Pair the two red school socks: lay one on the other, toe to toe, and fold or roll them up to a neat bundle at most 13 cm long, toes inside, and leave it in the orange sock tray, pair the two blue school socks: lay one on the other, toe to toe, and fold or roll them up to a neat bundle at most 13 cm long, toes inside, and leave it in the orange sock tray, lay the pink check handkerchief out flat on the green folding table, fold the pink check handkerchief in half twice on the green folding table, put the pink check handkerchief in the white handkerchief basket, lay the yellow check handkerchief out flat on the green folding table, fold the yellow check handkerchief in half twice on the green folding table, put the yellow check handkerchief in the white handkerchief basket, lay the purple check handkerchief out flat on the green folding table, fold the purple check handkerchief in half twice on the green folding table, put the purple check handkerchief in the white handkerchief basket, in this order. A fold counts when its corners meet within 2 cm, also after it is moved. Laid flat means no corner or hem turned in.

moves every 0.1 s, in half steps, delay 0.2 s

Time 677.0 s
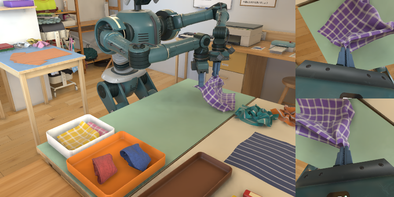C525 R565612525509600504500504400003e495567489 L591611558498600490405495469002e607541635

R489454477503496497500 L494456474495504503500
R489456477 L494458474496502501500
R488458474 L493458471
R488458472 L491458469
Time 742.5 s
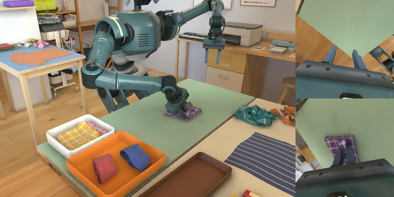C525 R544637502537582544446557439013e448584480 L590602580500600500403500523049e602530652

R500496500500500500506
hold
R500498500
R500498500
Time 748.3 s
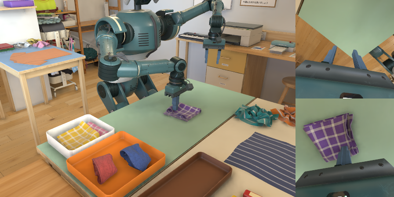C525 R534636510500600500434500425000e465576479 L590602580500600500403500523049e602529651

R476500496
R478500498
R480502499
R480504499
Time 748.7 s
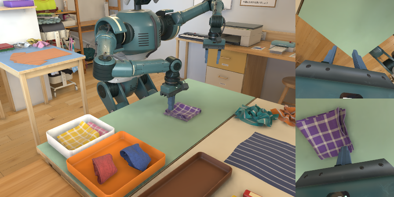C525 R529635509500600500434500425000e460575478 L590602580500600500403500523049e602529651

R480506497
R484504498
R488502499
R494494500
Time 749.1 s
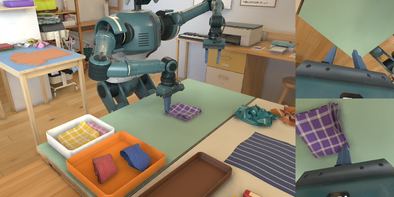C525 R525636509500600500434500425000e456575478 L590602580500600500403500523049e602529651

R498486500
R503478497
R505474495
R507476496
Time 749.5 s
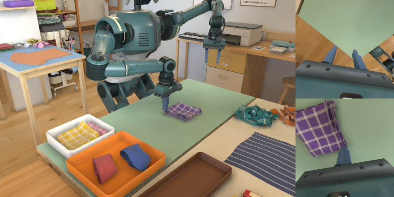C525 R523635509500600500434500425000e454574478 L590602580500600500403500523049e602529651

R510480494e509486498
R514486493e513490499
R518488494e516494500
R525490492e521492499
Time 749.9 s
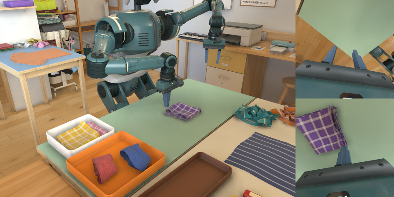C525 R524630508500600500434500425000e455572478 L590602580500600500403500523049e602529651

R531492491e525498500
R535494490e527498501
R535496490
R531498491
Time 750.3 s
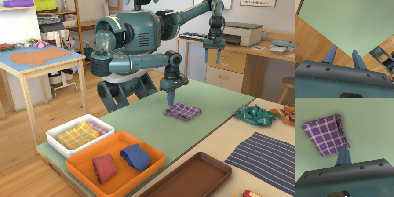C525 R529628506500600500434500425000e460571478 L590602580500600500403500523049e602530651

R522500493
R511500497
hold
hold
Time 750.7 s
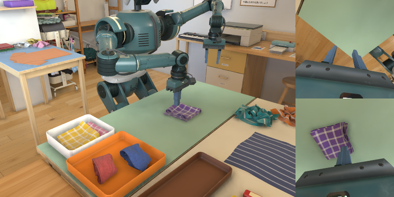C525 R536627504499600500434500425000e465570478 L590602580500600500403500523049e602530651

R502500500500494500510
R506500501500488500507
R508500500500484500500
R508502500500482498500
